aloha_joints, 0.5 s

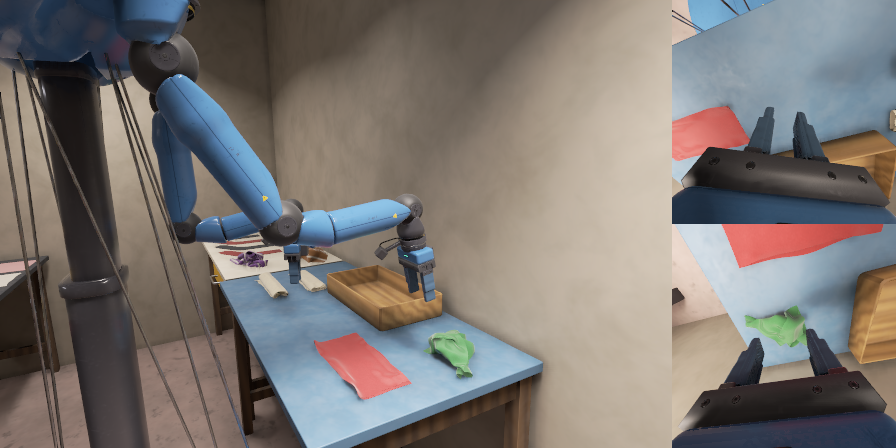R joints -2 26 71 0 -87 2, 632 -196 192, 18 0 -98, 0 100 0, 60. L joints -9 -6 108 0 -102 -17, 396 168 162, 0 0 -100, 43 90 0, 29. Torso joints 836. Base. Camera 92 -985 541, 36 92 -17, 93 -37 -4
[-0.151, -0.098, 1.878, -0.003, -1.782, -0.295, 0.31, -0.037, 0.455, 1.238, -0.005, -1.511, 0.035, 0.64, 0.836, 0.000, 0.000, 0.000]

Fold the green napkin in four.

[-0.151, -0.098, 1.878, -0.003, -1.783, -0.296, 0.31, -0.055, 0.469, 1.216, -0.015, -1.436, 0.053, 0.64, 0.836, 0.000, 0.000, 0.000]
